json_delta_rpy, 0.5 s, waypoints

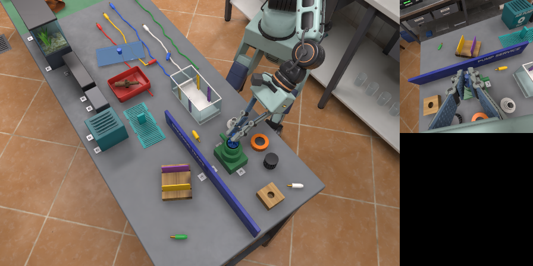R 591 133 168, 63 -29 -72, -42 -91 0, 11. Base. Camera 1028 313 963, -41 -29 -86, -56 83 -1

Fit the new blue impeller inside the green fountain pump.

{"arm": {"position": {"x": -2.7, "y": -0.8, "z": -2.8}, "rotation": {"roll": -0.3, "pitch": 0.3, "yaw": -0.1}, "grip": 0.00}, "base": {"forward": 0.1, "left": 0.0, "turn_left": 0.0}}
